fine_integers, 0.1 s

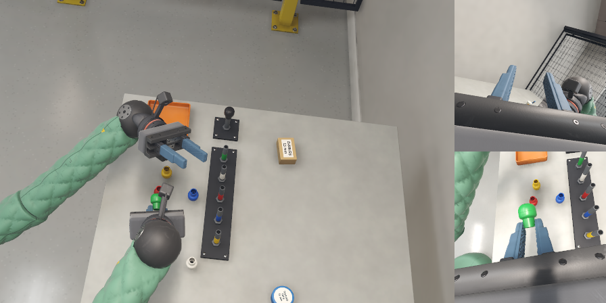R 861 230 171, -1 68 -74, 100 2 1, 17. L 935 292 294, 59 -73 36, -81 -48 35, 46. Camera 858 -326 1350, 12 51 -85, 99 -7 10
86095,23007,17078,-17642,-18126,-6993,1707,93477,29163,29363,13344,-3456,16033,4563

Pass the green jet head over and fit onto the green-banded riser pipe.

89913,23919,21336,-16347,-18619,-7170,0,93487,29427,29303,13335,-3522,15837,4563
